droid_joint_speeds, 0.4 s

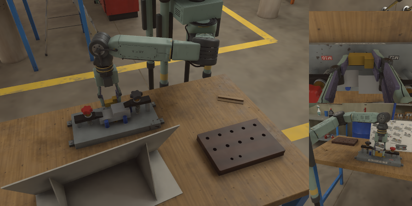R joints 22 111 85 91 69 94 69, 406 -499 78, 0 0 -100, 5 100 0, 51. Torso joints 559. Base. Camera 1218 -601 731, -72 26 -65, 36 93 -2

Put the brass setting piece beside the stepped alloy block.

[0.00, -0.02, 0.03, 0.02, 0.02, -0.04, -0.03, 0.67, 0.000, 0.000, 0.000, 0.000]
